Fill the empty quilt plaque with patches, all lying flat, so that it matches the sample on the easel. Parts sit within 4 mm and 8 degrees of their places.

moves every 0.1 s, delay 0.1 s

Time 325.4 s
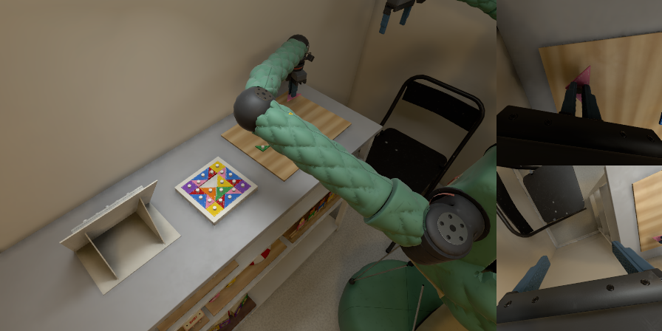C549 R634653564501600500420501440110e753639546 L542715540502600497544496410011e504639421

L496495493500504500500
L495499491500506500500
L494499489500507500500
L492499487500508500500
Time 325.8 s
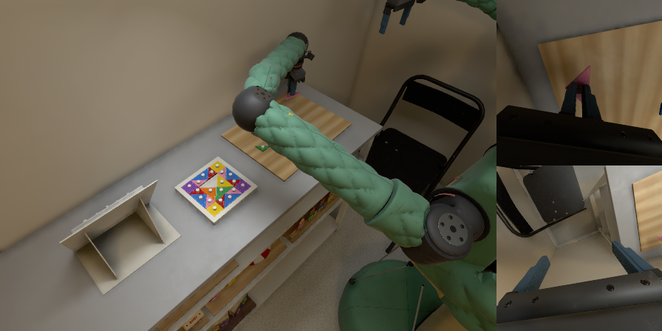C549 R634653564501600500420501440110e753640546 L540713538502600497538497408011e503638418

L491498487500509500500
L490499485500511500500
L490499484500512500500
L489498482500512500500
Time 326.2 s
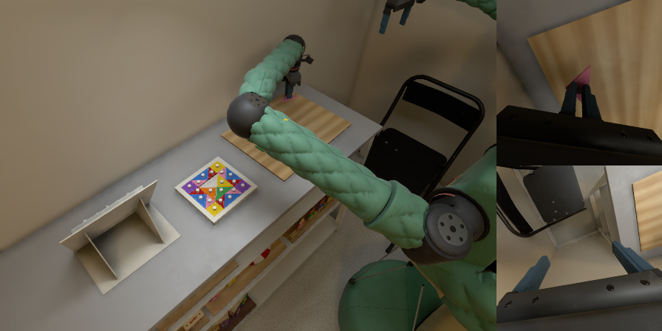C549 R634653564501600500420501440110e753640546 L537713533501600497525496403011e500639413

L488498481500513500500e492505488
L488498479500514500500e492505487
L486498478500516500500e491507485
L485499476500517500500e489509483
